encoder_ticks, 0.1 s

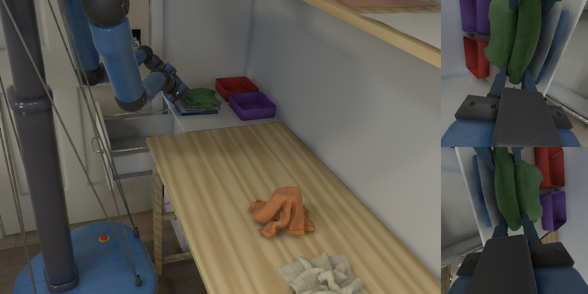R joints -55 20 67 -32 -47 -24, 505 237 856, 68 30 -67, 71 -8 69, 34. L joints 33 -2 96 37 -68 -139, 519 357 857, 67 -22 -71, -71 8 -70, 34. Torso joints 727. Base. Camera -160 -1316 1665, 41 75 -52, 90 -44 7
1424,2274,2805,1687,1508,1772,34,2428,2029,3143,2466,1280,461,34,727,0,0,2048

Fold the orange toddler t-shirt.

1425,2272,2811,1689,1505,1769,34,2427,2027,3147,2465,1278,462,34,727,0,0,2048
